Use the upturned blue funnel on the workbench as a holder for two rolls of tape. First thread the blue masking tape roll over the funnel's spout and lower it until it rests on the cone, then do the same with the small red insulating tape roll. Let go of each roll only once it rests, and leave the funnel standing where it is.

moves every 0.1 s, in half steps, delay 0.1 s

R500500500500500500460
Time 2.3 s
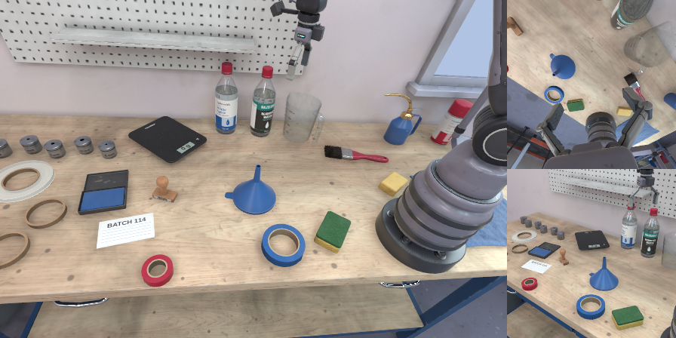C543 R528565413501600500545499589092

R501504493500498500460
R501510482500496500460
R500520462500494500460
R501530441500488500462
R502538422500484500500
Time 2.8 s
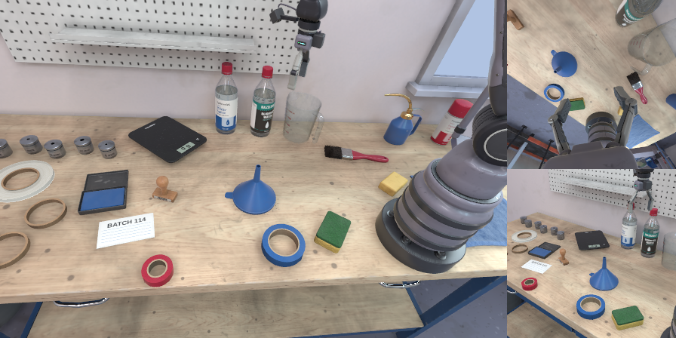C543 R528569407501600500541499591068

R502544411500480500500
R503550407500478500500
R503550407500476500500
R503552407499476501500
R503554407499476501500
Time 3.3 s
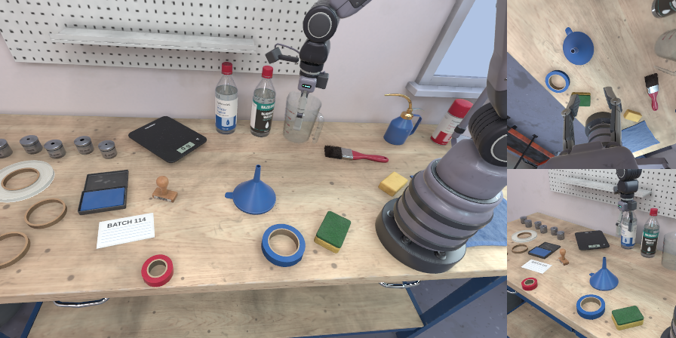C543 R529581383500600501522499598043

R503558409499476499500
R502560414499476499500
R502564416500476500500
R502568419499478501500
R502572422499478501500
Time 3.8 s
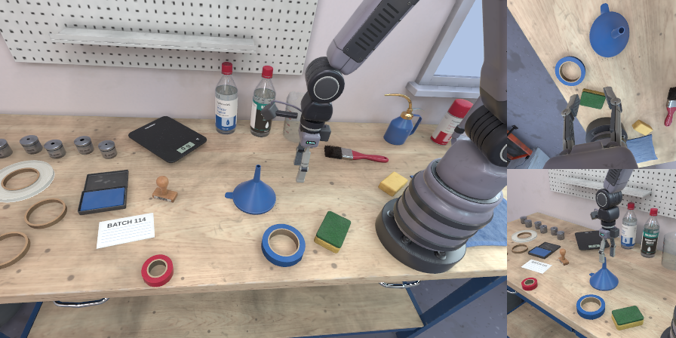C543 R529598359500600501500499600043

R502576425500480500500
R501580429500480500500
R501582435500482500500
R501580441500484500500
R503576448499486501500
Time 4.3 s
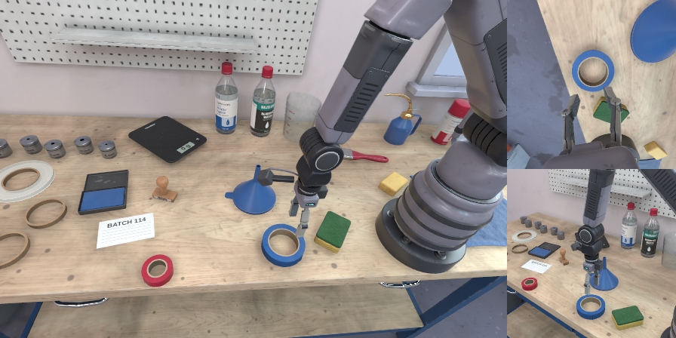C543 R529619340500600501482499598043

R500560462499490501500
R501540476500494500500
R500522489
hold
R500500500
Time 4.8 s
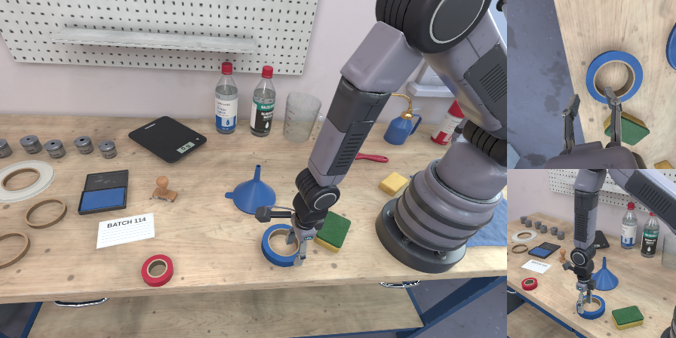C543 R529631333500600501475500597043

hold
hold
R499504499
R494508497
R493518499
R493530499
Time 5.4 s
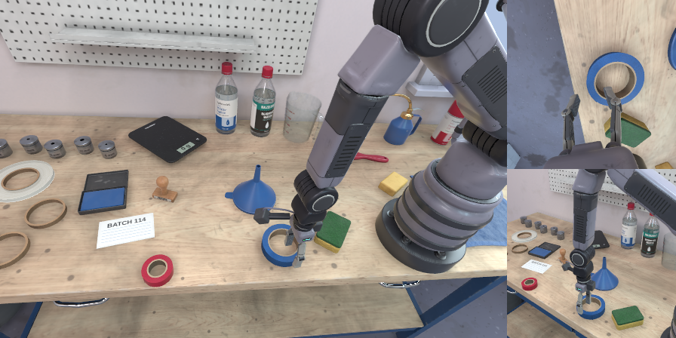C543 R528632332500600500475500597043

R494532500
R497524500
R500512500
R500504500
hold
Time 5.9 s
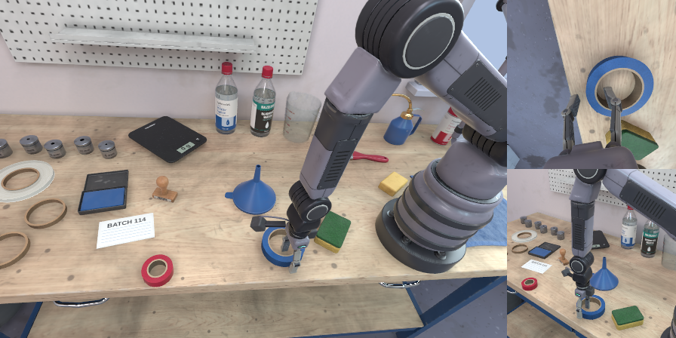C543 R528638332500600500475500597043

R500500500500500500460
R500500500499500499460
R500500500499500499460
hold
hold
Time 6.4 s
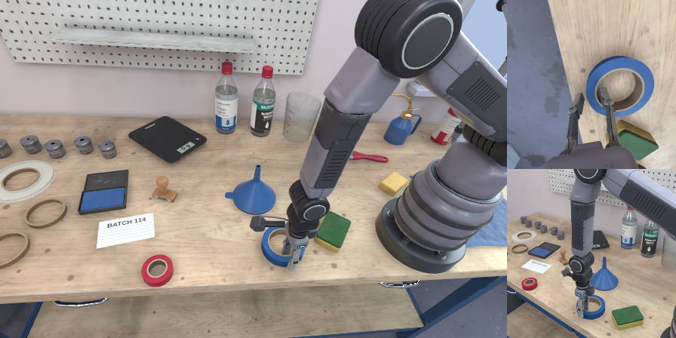C543 R528638332501600500475500597023

hold
hold
hold
hold
hold
R500490500
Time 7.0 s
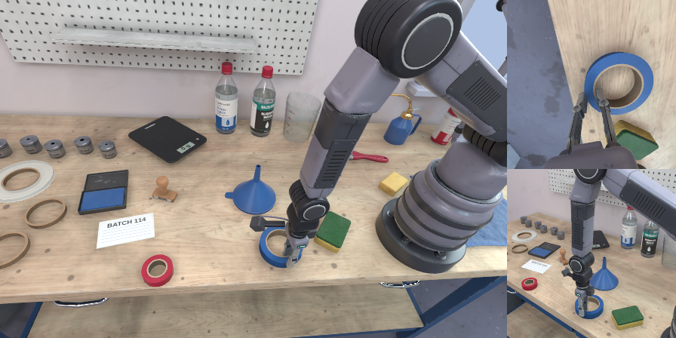C543 R528638332501600500475500597015

R500474500
R499452504500502500500
R495430509501504501500
R491414516500506500500
R488406524500508500500
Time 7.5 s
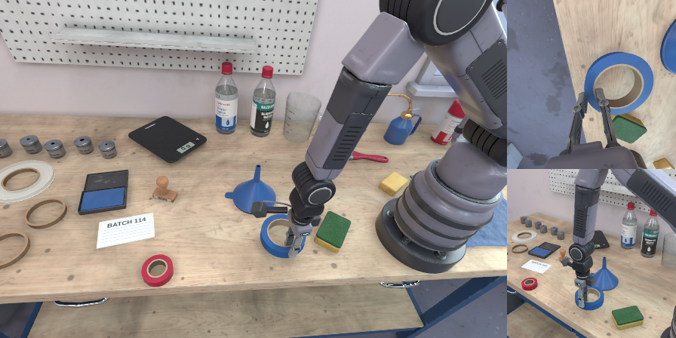C543 R527626333500600500477500597015

R481410537500512500500
R475422550500516500500
R464440565500520500500
R457460578500524500500
R454480586500526500500
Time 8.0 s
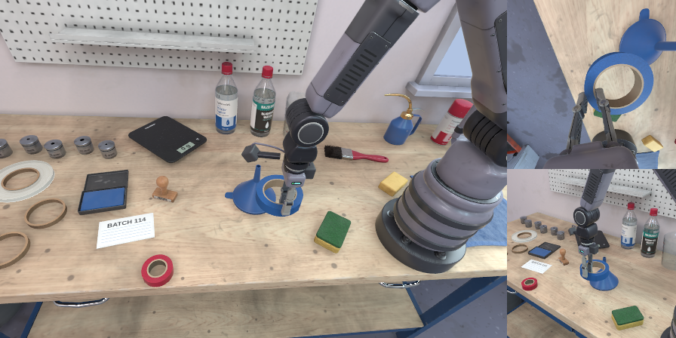C543 R520606347500600499492501600015

R453492588501526501500
R457500580501522501500
R462504572500518500500
R473502552500514500500
R485502530
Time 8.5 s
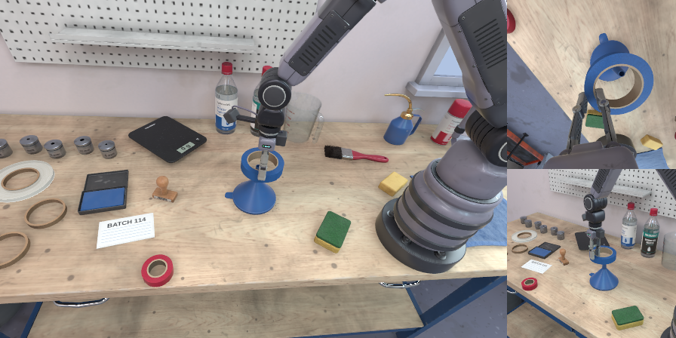C543 R509604368500600499512501599015

R493500513501504501500
R499500504
hold
hold
R499510501
R500526503501500499500
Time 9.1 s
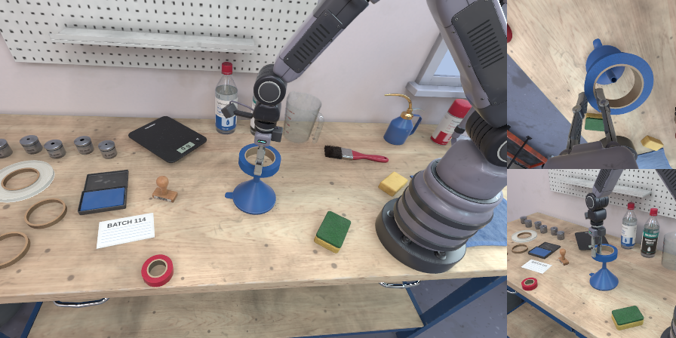C543 R508605371499600500515500599015

R500548503
R500566500
R500574500
R500572500
R500556500
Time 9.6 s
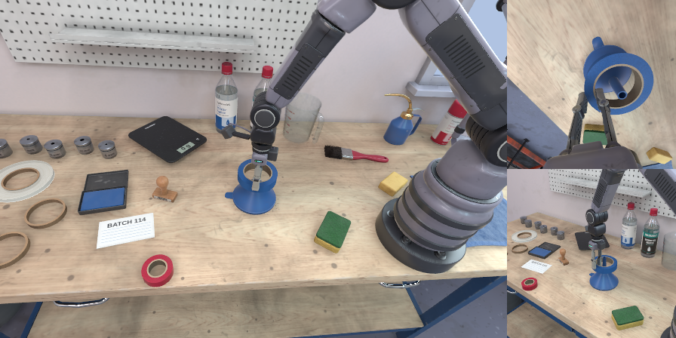C543 R508620371500600500515500599015

R500538500
R500524500
R501516501
R500508500
hold
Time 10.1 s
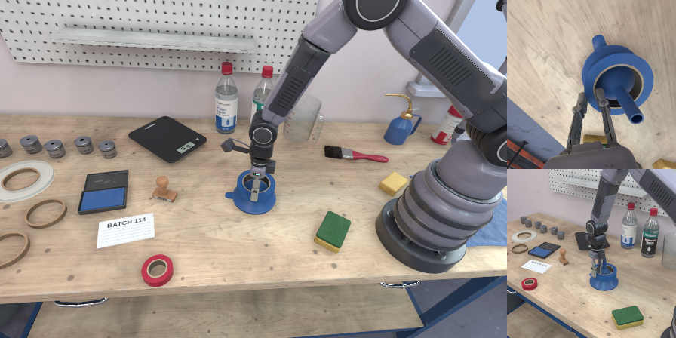C543 R508628372500600500515500599015

hold
R500500500
hold
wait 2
R500500500500500500510
R500500500500500500506
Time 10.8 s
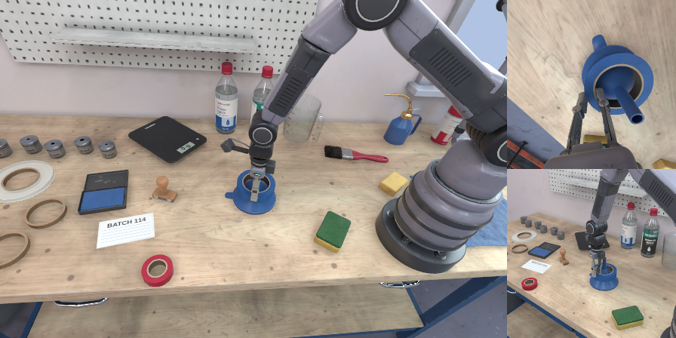C543 R508628371500600500515500599015

hold
hold
R500496500
R501486501
R499472499
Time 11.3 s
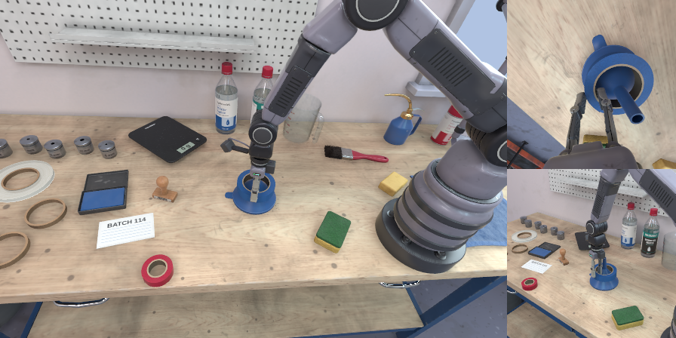C543 R508628372500600500515500599021

R490454490500498503500
R474446475499492504500
R451454453500486506500
R432470436502484507500
R420488427500482508500
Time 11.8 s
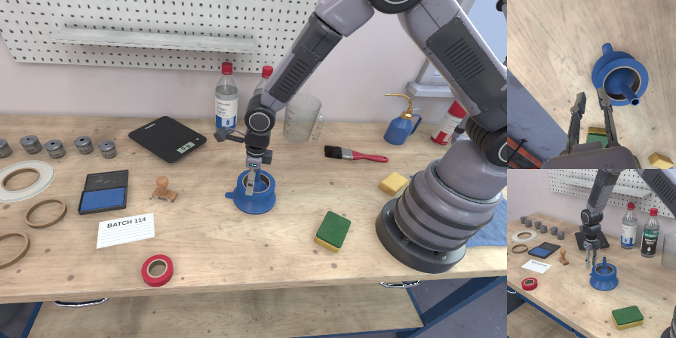C543 R502617366497600500510500600021

R417500425499482507540
R417508422499482507540
R417514422499484507540
R419522423499486507540
R420532427499486507540
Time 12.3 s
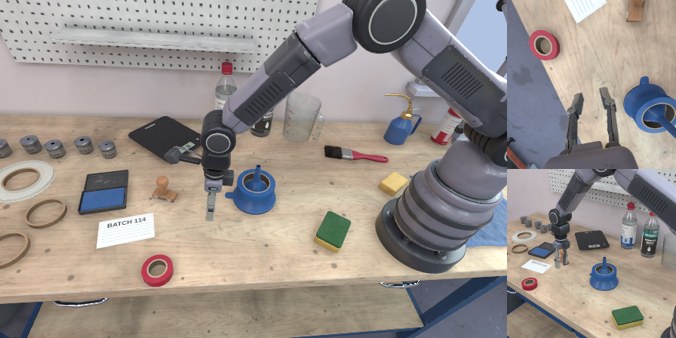C543 R480617346491600499493500600033

R423542430500488508540
R427552434499490507536
R437558441499490507500
R449556452499492507500
R465540470
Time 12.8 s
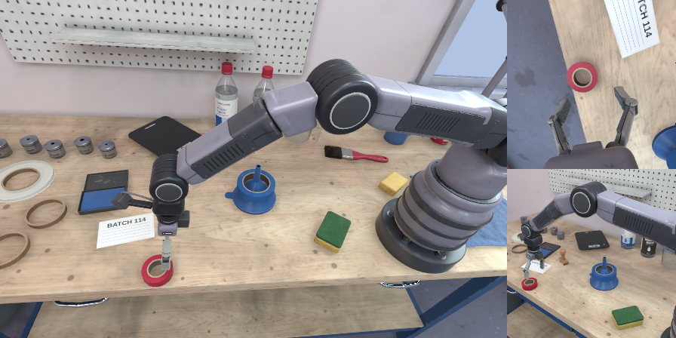C543 R460629328486599498483500598077

R480524484499498504500
R491510492
hold
hold
R500506503
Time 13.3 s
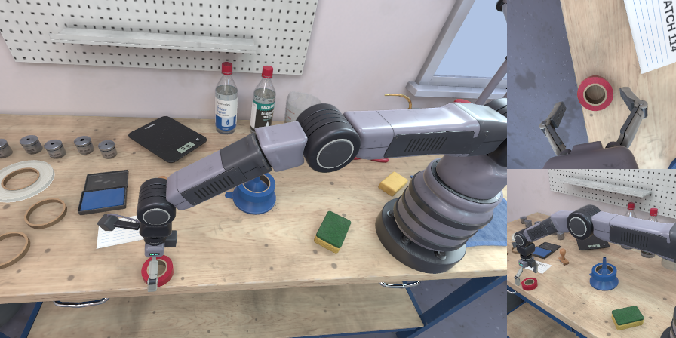C543 R455635323483598497480500598087

R500514503
R500524503
R499530504
R499528504500502500500
R500520503
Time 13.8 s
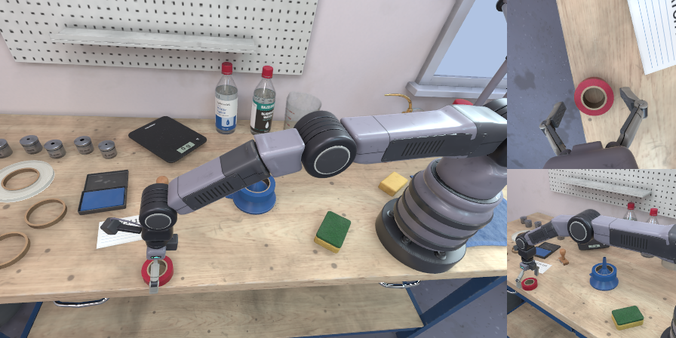C543 R455640324483598497481500598087

hold
hold
R499500499500500500460
R500500500500500500460
R500500500500500500460
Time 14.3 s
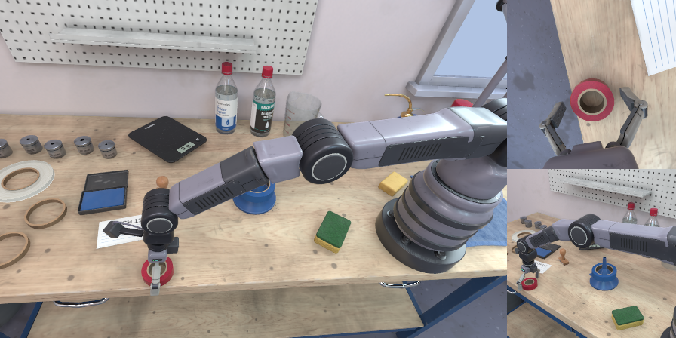C543 R455642324483598497481500598087

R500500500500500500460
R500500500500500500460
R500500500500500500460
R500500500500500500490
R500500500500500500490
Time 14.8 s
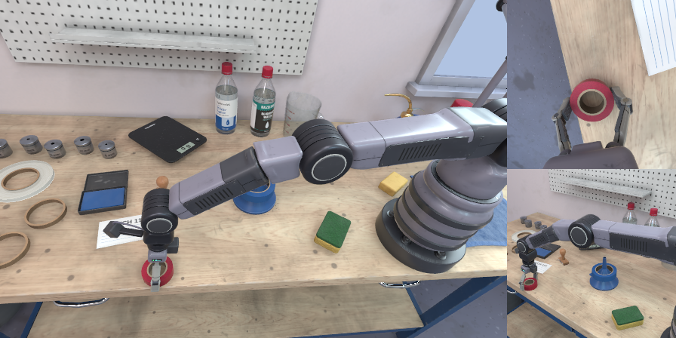C543 R455642324483598497481500598064

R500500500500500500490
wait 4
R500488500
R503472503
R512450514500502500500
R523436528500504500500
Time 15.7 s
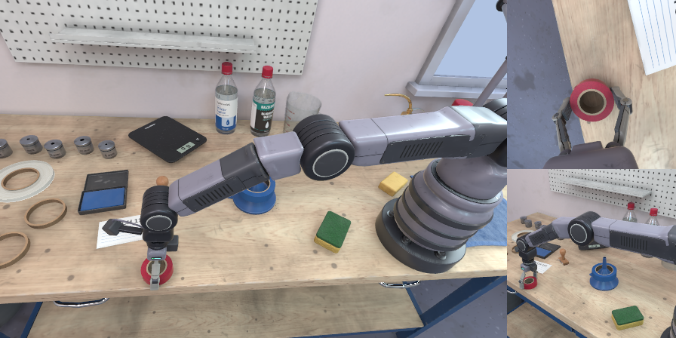C543 R456640324483598497481500598063

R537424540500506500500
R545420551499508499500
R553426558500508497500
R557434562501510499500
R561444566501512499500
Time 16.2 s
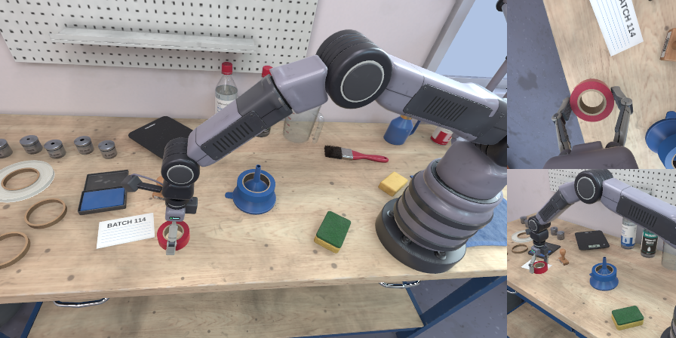C543 R466620335483598497487500599064

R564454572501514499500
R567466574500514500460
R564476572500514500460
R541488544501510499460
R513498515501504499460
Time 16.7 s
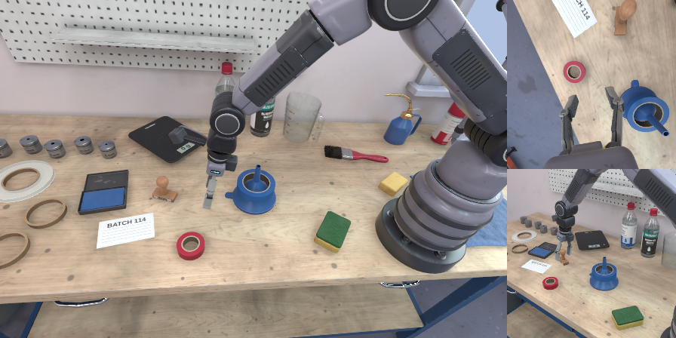C543 R483609354482598500499500600044

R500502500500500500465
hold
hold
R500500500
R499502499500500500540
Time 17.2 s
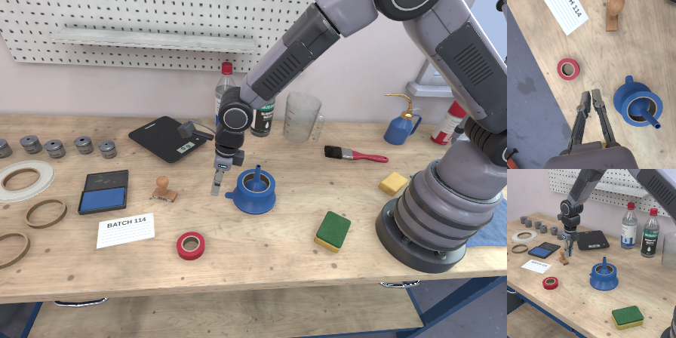C543 R484609356482598500501500600000

R494508492500498497540
R484520479500496494540
R472538468500494492540
R463554457500492489540
R459568450500490486540
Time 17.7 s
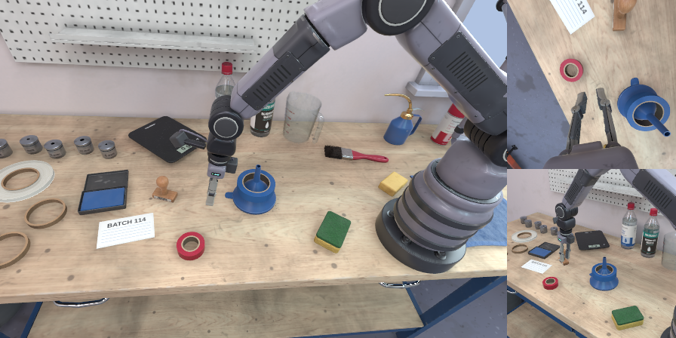C543 R481613352486599500498500600022

R462576450501490484540
R468574459501492487540
R475564471500494492537
R484546482500496494500
R493526490
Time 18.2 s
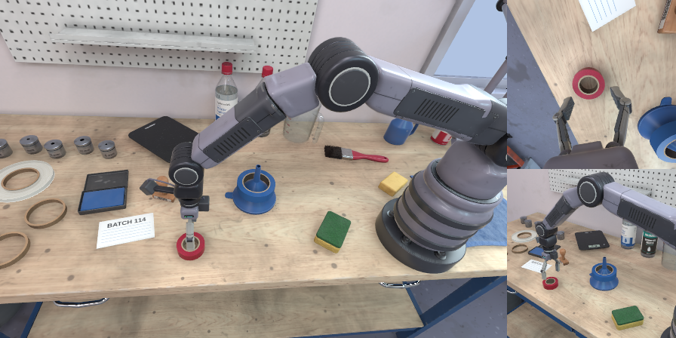C543 R472632341498600500491500600067

R498510496501500499500
hold
R500500500
hold
R499504501
R499510501
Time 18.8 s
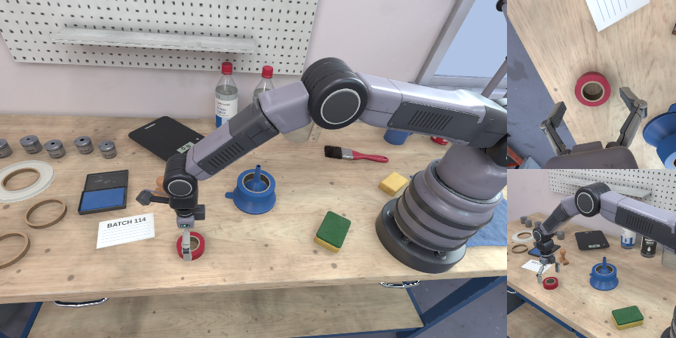C543 R471635340500600500490500599086

R499518501
R497528500
R497532500
R497526500
R497516500
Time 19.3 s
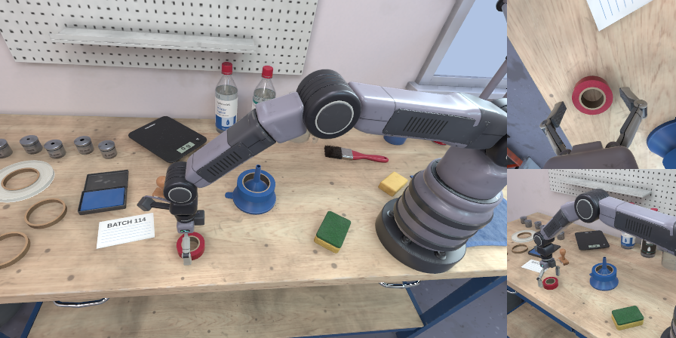C543 R470641340500600500490500599086

hold
hold
R500500500500500500460
R500500500500500500460
R500500500500500500460
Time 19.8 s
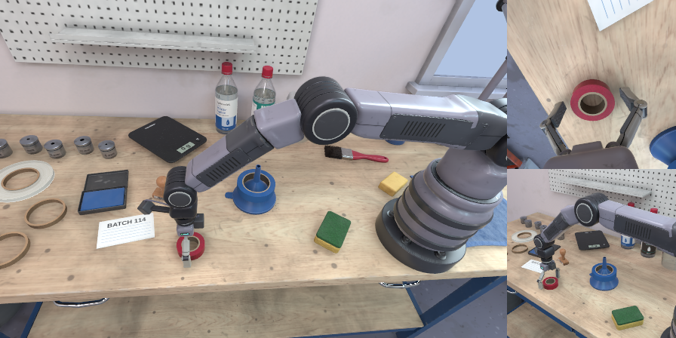C543 R470643340500600500490500599086

R500500500500500500460
R500500500500500500460
R500500500500500500460
R500500500500500500490
R500500500500500500490
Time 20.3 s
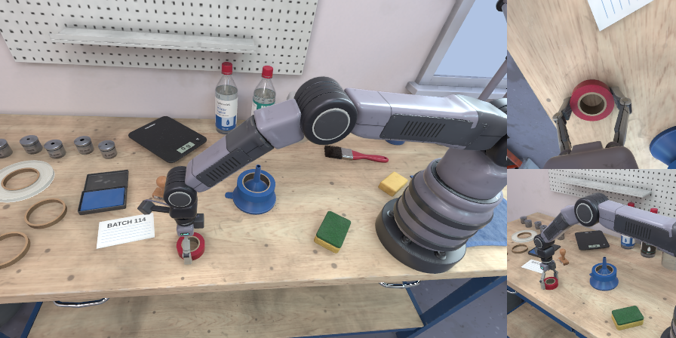C543 R470643340500600500490500599062

R500500500500500500490
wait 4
R500488500
R503470503
R512446514500502500500
R522428526500504500500
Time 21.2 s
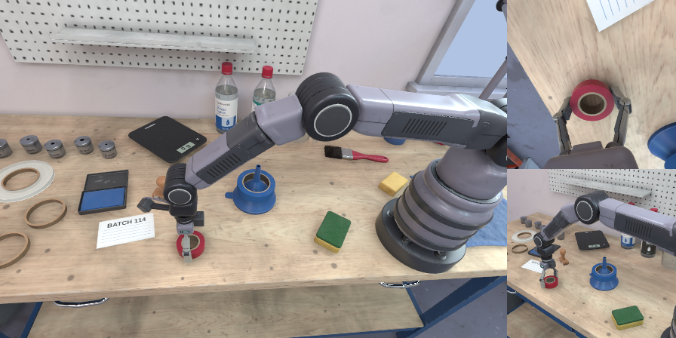C543 R470640340500600500490500599062

R532416539500506500500
R541416547500510500500
R550422555499512499500
R557432565499514499500
R563446570501516499500
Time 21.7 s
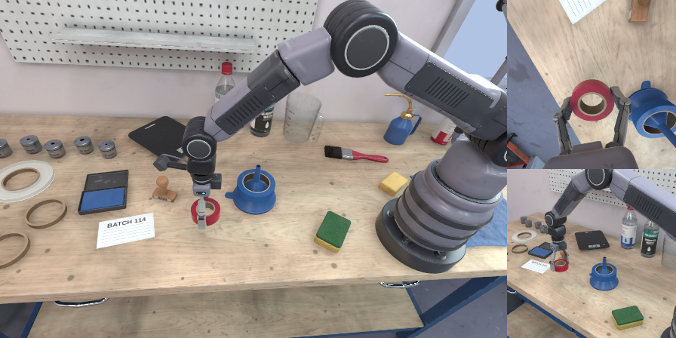C543 R480619351499600500497500600062

R566458576501516499500
R569472579501518499500
R570484580500520500500
R566492576500520500500
R559498566500520500500
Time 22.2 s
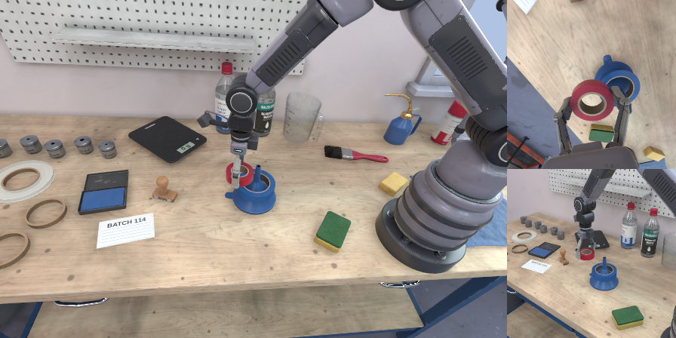C543 R498609371500600500513500599062

R544500550501514499500
R528500532501508499500
R512502514500504500500
R503500503500502500500
R500500500
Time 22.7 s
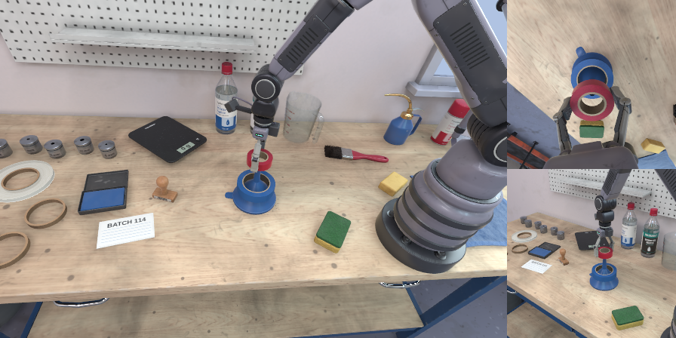C543 R508609383500600500524500597062

hold
hold
R500508500
R500522500
R500540500
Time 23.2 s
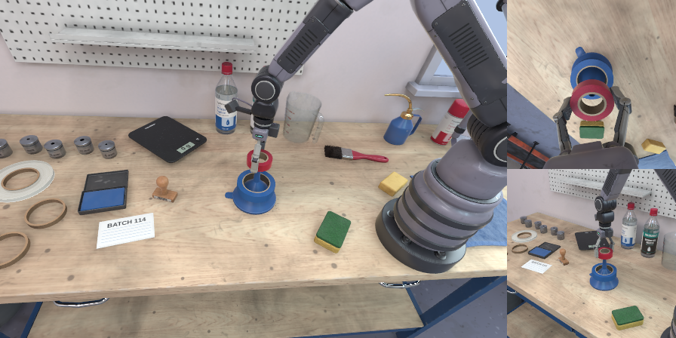C543 R508610383500600500525500597062

R497554500
R500560500
R500556500
R500540500
R500526500
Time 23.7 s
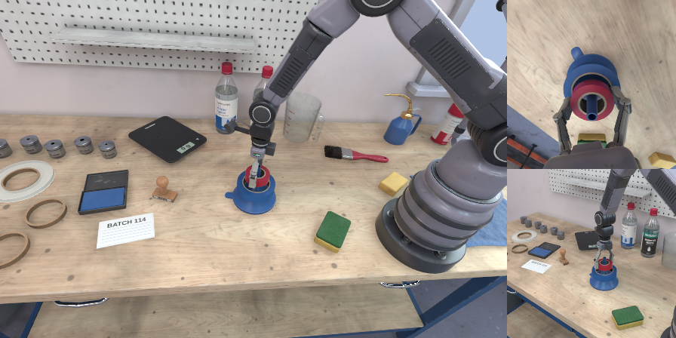C543 R508625383500600500525500597062

R500518500
R500514500
R500508500
hold
hold
R500500500
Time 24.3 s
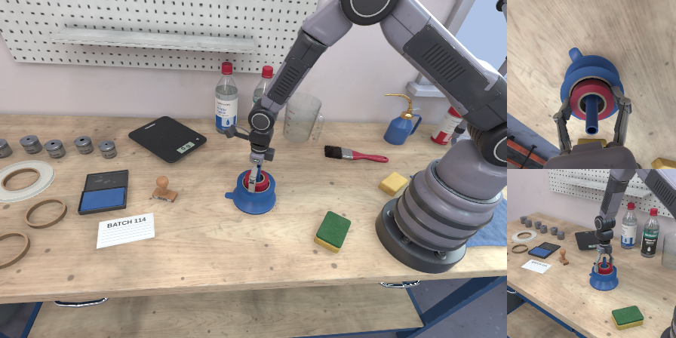C543 R508628383500600500525500597062

hold
hold
hold
hold
R500500500500500500516
hold
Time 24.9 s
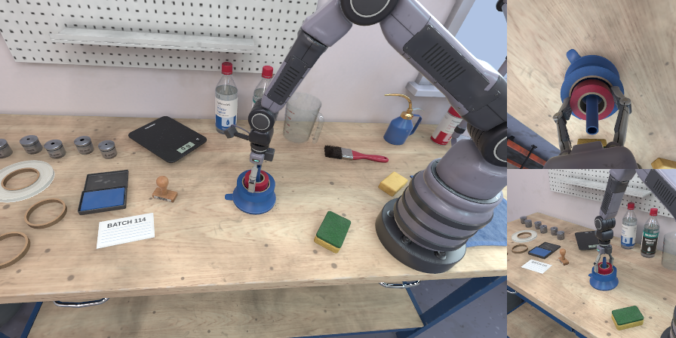C543 R508628383500600500525500597062

hold
hold
hold
hold
R500498500500500500508
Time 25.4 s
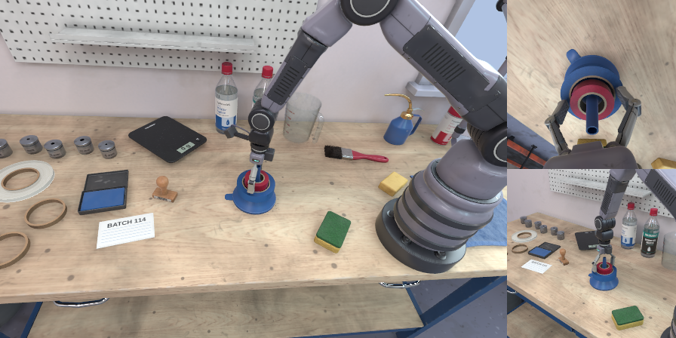C543 R508628383500600500525500597078

R500488500
R501474499
R503450500
R504428498
R507418498
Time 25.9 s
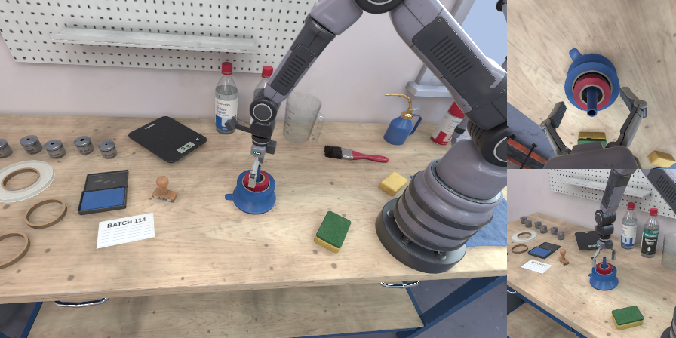C543 R508620383500600500525500597086

R511424497
R510444498
R506466500
R503486500
hold
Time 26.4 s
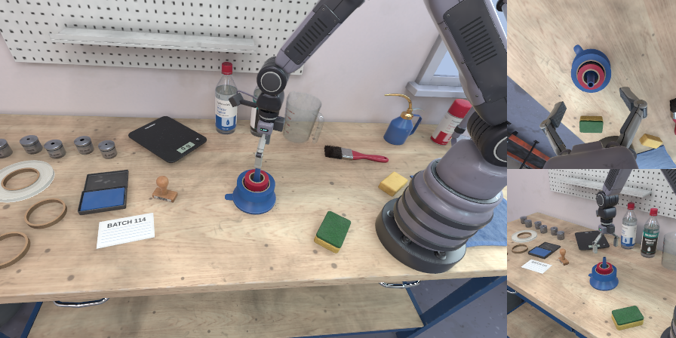C543 R510605382500600500525500597086

hold
hold
hold
hold
hold
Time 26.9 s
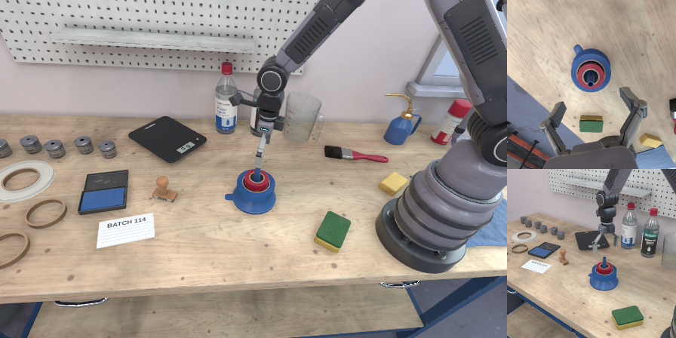C543 R510605382500600500525500597086

hold
hold
hold
hold
hold
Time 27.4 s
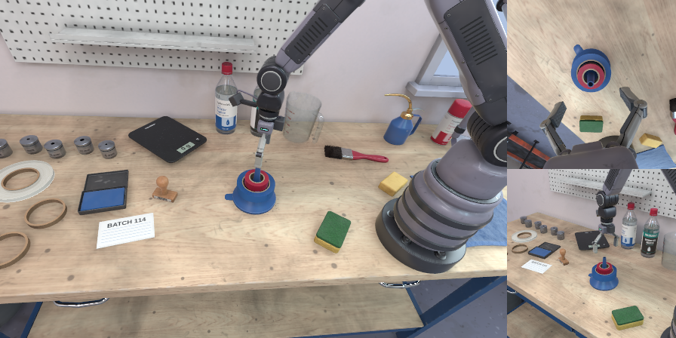C543 R510605382500600500525500597086

done
